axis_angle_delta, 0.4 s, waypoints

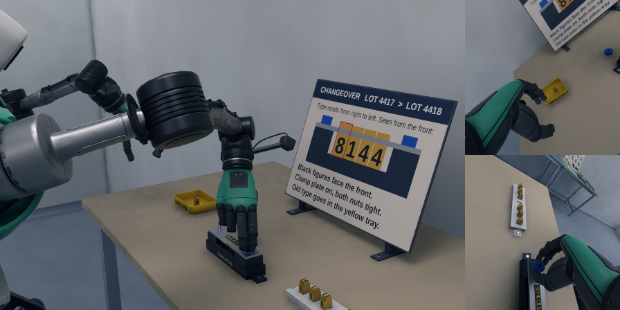R 496 -203 68, 1 1 -100, -50 -87 -1, 20, tips 15 29 124, 24 65 126, 6 63 125, -10 43 56, -22 42 51. L 436 185 165, 0 -1 -100, -100 -1 0, 51, tips 15 -14 124, 23 -80 126, 6 -79 125, -10 -40 66, -21 -39 59. Base. Camera 11 -1055 511, 46 85 -27, 87 -48 -4

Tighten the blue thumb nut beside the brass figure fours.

right position: 0.0 -0.1 -0.1; rotation: -0.01 -0.01 1.00 31.1; gripper: 2.7; thumb: 0.0 -0.4 0.0; index: 0.0 0.5 0.0; middle: 0.0 0.5 0.0; ring: 0.0 0.0 0.0; little: 0.1 -0.1 0.1
left position: 0.0 0.0 0.0; gripper: 5.1; thumb: 0.0 0.0 0.0; ring: 0.0 0.0 0.0; little: 0.0 0.0 -0.1
